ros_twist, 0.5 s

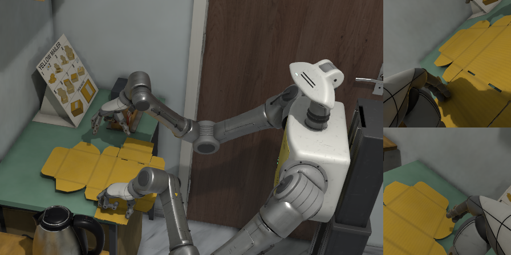R 732 -191 140, -6 0 -100, 100 1 -6, 104, tips 9 -10 133, 26 112 135, 7 113 135, -11 43 71. L 639 72 20, 11 0 -99, -98 19 -10, 70, tips 12 -7 134, 26 -93 136, 7 -93 135, -11 -44 71. Base. Camera 273 1370 1347, 9 -81 -58, -98 -16 8

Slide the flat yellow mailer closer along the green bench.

right_twist: {linear: {x: 0.158, y: 0.131, z: 0.067}, angular: {x: 0.00, y: 0.00, z: 0.00}}
right_gripper: {position: 0.104}
right_thumb: {thumb_x: 0.000, thumb_y: 0.000, thumb_z: 0.000}
right_index: {index_x: 0.000, index_y: 0.000, index_z: 0.000}
right_middle: {middle_x: 0.000, middle_y: 0.000, middle_z: 0.000}
right_ring: {ring_x: 0.000, ring_y: 0.000, ring_z: 0.000}
left_twist: {linear: {x: -0.009, y: 0.000, z: 0.009}, angular: {x: 0.00, y: -0.65, z: 0.00}}
left_gripper: {position: 0.069}
left_thumb: {thumb_x: 0.000, thumb_y: -0.002, thumb_z: 0.000}
left_index: {index_x: 0.000, index_y: 0.000, index_z: 0.000}
left_middle: {middle_x: 0.000, middle_y: 0.000, middle_z: 0.000}
left_ring: {ring_x: 0.000, ring_y: 0.000, ring_z: 0.000}
cmd_vel: {linear: {x: 0.000, y: 0.000}, angular: {z: 0.000}}
